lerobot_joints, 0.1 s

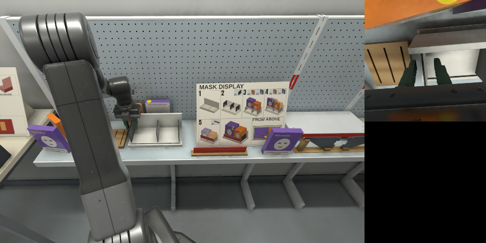R joints 16 41 85 0 54 18, 531 -206 68, 0 0 -100, -57 -82 0, 33. Torso joints 385. Base. Head -36 42. Camera -101 -50 653, 60 -43 -67, -59 -81 0
{"j1.pos": 16.3, "j2.pos": 41.1, "j3.pos": 84.6, "j4.pos": -0.1, "j5.pos": 54.1, "j6.pos": 18.4, "grip.pos": 30, "t1.pos": 385.2, "forward.pos": 0.0, "left.pos": 0.0, "turn_left.pos": 0.0, "pan.pos": -36.0, "tilt.pos": 42.3}

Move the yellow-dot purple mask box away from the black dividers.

{"j1.pos": 16.3, "j2.pos": 40.8, "j3.pos": 84.5, "j4.pos": -0.2, "j5.pos": 54.4, "j6.pos": 18.4, "grip.pos": 30, "t1.pos": 385.3, "forward.pos": 0.1, "left.pos": -0.1, "turn_left.pos": 0.0, "pan.pos": -36.0, "tilt.pos": 42.3}
